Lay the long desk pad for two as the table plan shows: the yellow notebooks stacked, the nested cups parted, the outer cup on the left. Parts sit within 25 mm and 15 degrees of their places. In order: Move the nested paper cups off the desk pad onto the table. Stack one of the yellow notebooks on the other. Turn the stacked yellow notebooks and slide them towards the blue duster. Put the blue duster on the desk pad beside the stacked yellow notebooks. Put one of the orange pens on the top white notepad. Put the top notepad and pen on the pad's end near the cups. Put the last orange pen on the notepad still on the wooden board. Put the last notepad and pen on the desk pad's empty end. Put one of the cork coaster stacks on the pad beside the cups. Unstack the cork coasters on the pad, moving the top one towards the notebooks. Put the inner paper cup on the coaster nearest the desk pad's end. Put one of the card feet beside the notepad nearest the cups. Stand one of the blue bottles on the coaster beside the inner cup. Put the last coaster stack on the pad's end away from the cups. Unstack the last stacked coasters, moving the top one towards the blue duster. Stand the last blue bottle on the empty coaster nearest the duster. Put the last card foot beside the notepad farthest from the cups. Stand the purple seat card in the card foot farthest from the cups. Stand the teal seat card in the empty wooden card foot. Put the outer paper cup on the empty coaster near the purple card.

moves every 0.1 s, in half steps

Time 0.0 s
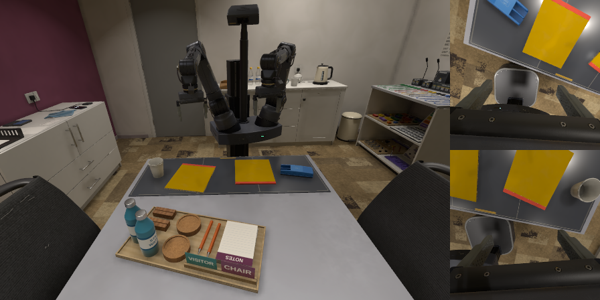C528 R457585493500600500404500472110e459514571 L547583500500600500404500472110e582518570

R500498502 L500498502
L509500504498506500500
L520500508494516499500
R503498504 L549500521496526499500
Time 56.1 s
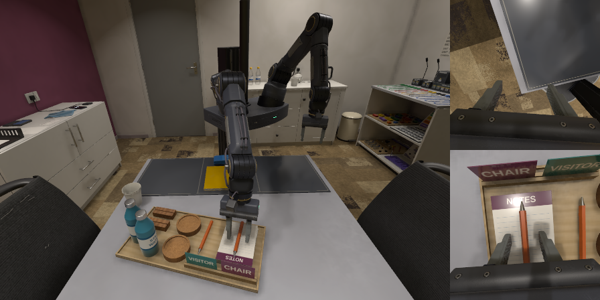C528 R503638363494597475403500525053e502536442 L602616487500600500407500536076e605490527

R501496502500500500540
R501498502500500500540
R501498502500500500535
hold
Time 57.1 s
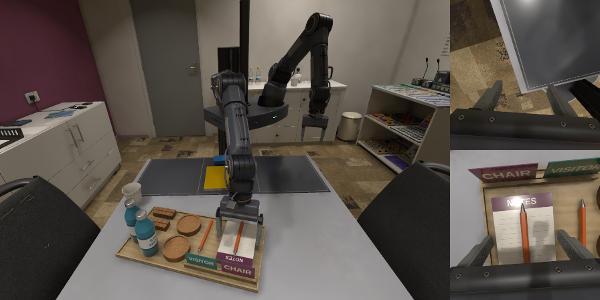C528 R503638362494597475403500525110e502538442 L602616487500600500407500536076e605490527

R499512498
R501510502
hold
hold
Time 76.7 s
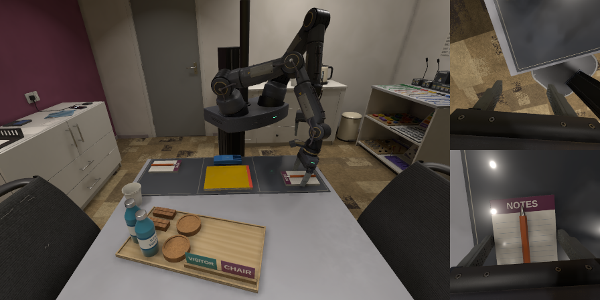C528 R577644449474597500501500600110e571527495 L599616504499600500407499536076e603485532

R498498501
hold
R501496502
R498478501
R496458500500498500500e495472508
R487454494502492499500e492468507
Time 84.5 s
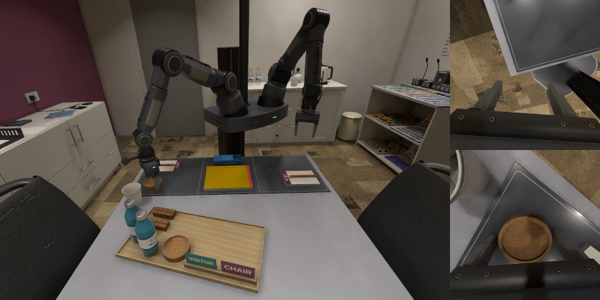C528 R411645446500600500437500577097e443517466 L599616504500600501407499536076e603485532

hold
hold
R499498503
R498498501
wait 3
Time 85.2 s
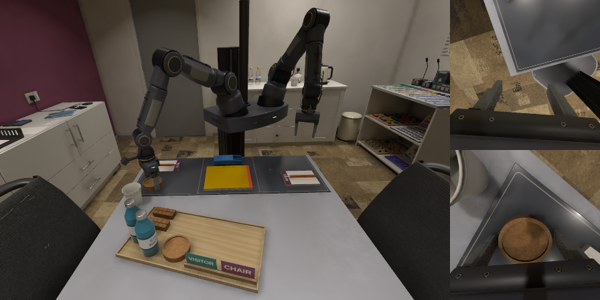C528 R411645446500600500437500577097e443518466 L599616504500600501407499536076e603485532

R501488504
R501480504
R501484504
hold
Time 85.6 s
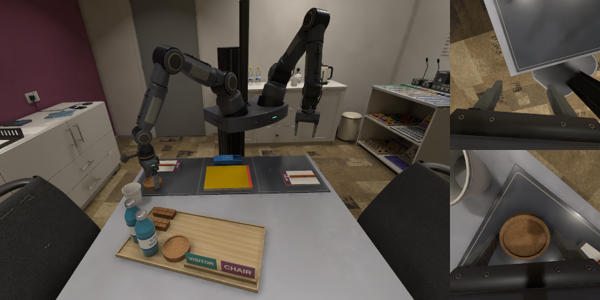C528 R411642446500600500437500577097e444515467 L599616504499600501407499536076e603485532

R501498502
hold
R501498502500500500471
hold
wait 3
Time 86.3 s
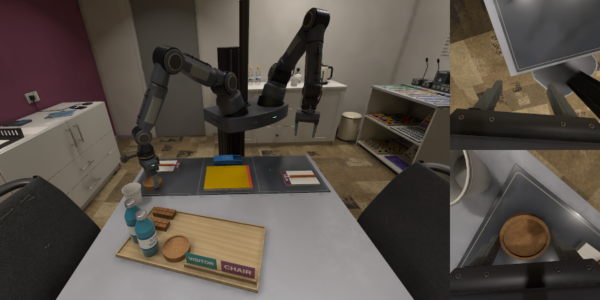C528 R411642446500600500437500577083e444515467 L599616504500600501407499536076e603485532

hold
R501496502
R501486502
R501476504
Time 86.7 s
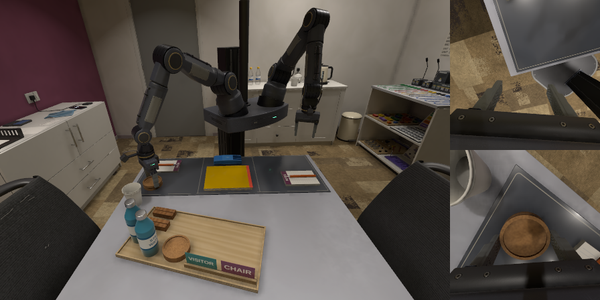C528 R411641446500600500437500577083e444515467 L599616504500600501407499536076e603485532

R508468504
R516466503
R539470503
R567476503
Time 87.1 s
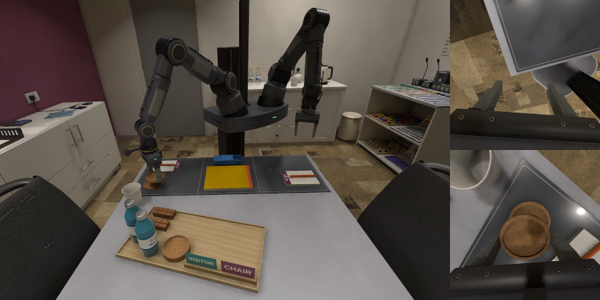C528 R417634446500600500437500577083e448508468 L599616504500600501407499536076e603485532

R594488499
R608502498
R602520499
R579532501
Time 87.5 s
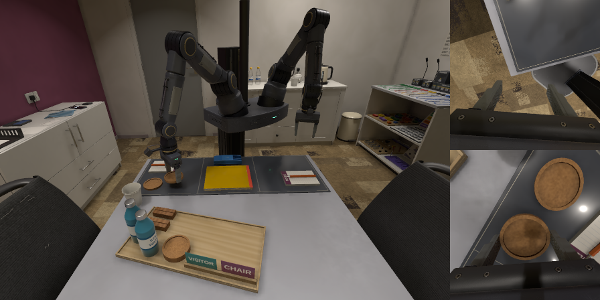C528 R438637446500600500437500577083e458504465 L599616504499600501407499536076e603485532

R550536503
R524532502
R511528502
R503522501500500500514
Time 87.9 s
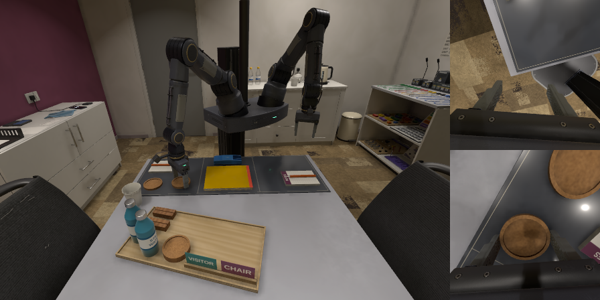C528 R444644446500600500437500577083e459509460 L599616504500600501407499536076e603485532

R501510502
R499502503
hold
hold
R501498502
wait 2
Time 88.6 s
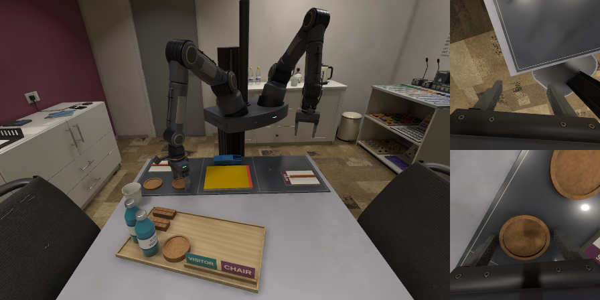C528 R443645446500600500437500577097e458510460 L599616504499600501407499536076e603485532

R500478500
R495456498498500501489
R475440486
R454432468
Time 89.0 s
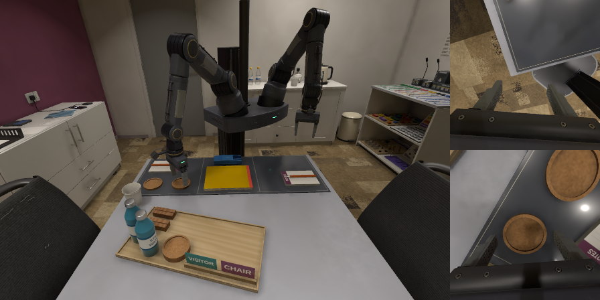C528 R441637444499600500437500577097e460504463 L599616504499600501407499536076e603485532

R433428450
R414430440
R404438435
R398448431
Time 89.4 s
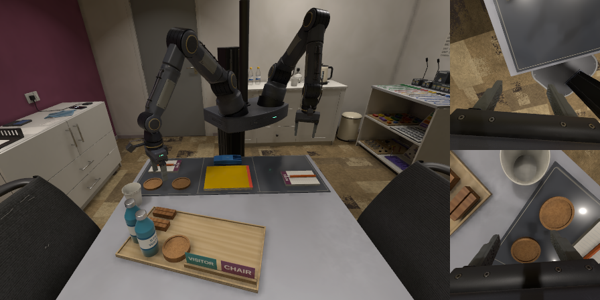C528 R423622431500600500437500577086e459502465 L599616504499600501407499536076e603485532

R404472435
R410492442
R431508457
R453512471
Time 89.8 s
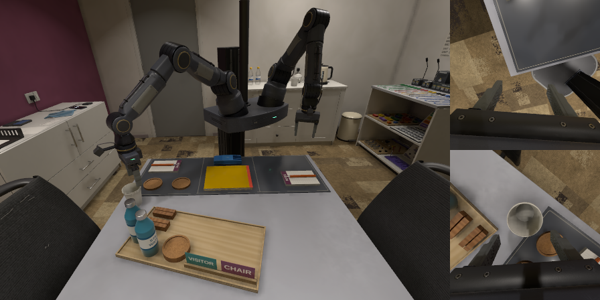C528 R405620419500600500437500577086e451515462 L599616504500600501407499536076e603485532

R478508487
R492502496
hold
R501498502500500500500
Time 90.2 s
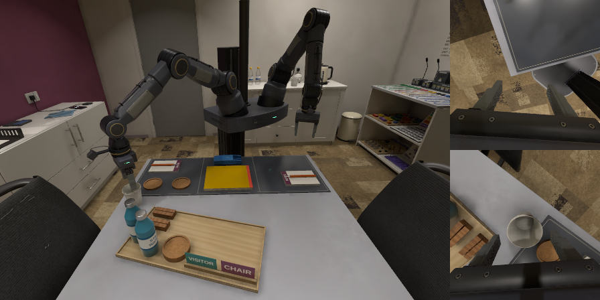C528 R402621417500600500437500577086e450519461 L599616504499600501407499536076e603485532

hold
hold
R501510502
R501524502
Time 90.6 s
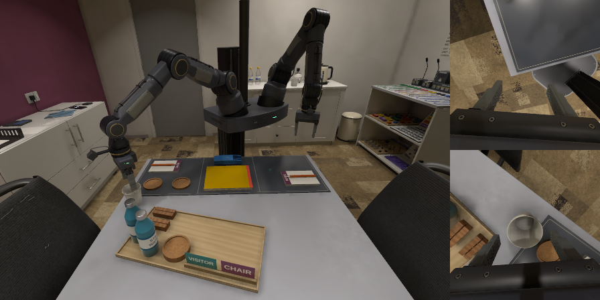C528 R402622417500600500436500577086e450519461 L599616504499600501407499536076e603485532

R501528504
R501520504
R501510502
hold
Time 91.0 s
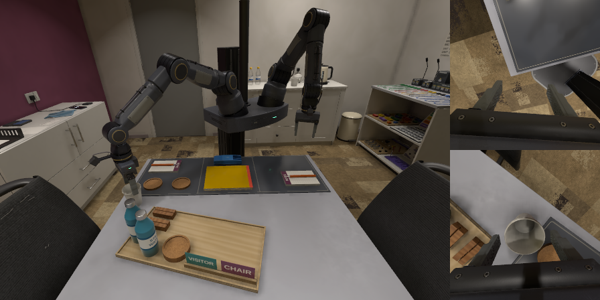C528 R402627417500600500436500577086e449523460 L599616504500600501407499536076e603485532

hold
hold
R501498502500500500479
hold
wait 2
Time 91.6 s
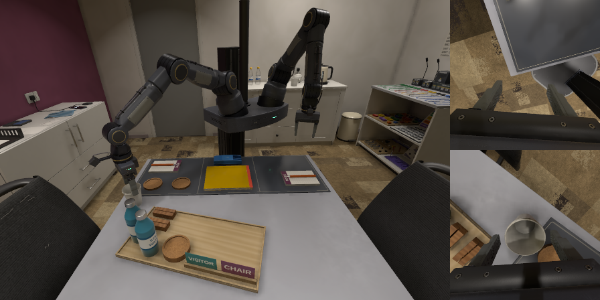C528 R402627416500600500437500577085e449523460 L599616504500600501407499536076e603485532

hold
hold
hold
hold
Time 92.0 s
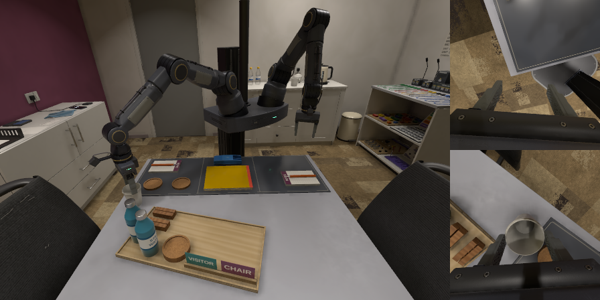C528 R402627416500600500437500577066e449523460 L599616504500600501407499536076e603485532

R501490504
R501478504
R501470502
R499470503
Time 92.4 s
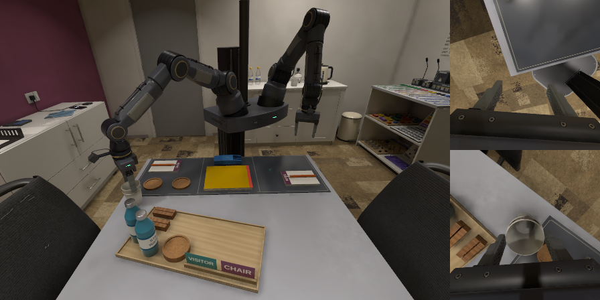C528 R402623416500600500436500577066e449520460 L599616504500600501407499536076e603485532

R499478503
R501490504
hold
hold
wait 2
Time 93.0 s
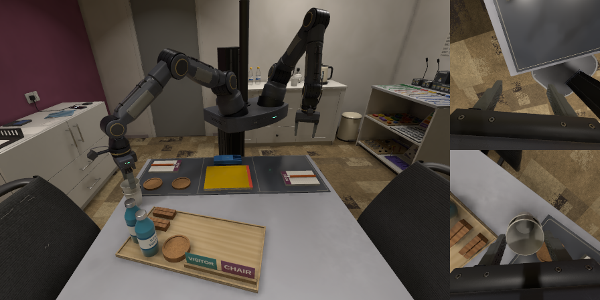C528 R402621417500600500437500577065e450519461 L599616504500600501407499536076e603485532

R501484502
R501470502
R501452502
R501442504
